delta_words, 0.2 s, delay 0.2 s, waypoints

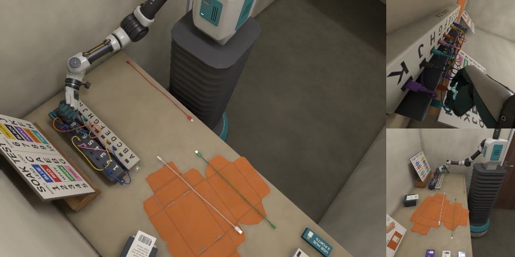R -455 1116 512, -67 35 -66, 68 -7 -73, 2, tips 18 35 106, 18 60 108, 6 43 73, -10 40 65, -21 39 59. Base. Camera 2041, 10 91 40, 99 -11 0

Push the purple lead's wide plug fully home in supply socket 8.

R right 9 up 9 away 8 tipaway 0 close 1t500500501i500499500m500500500r500500500l500500500 B500499500
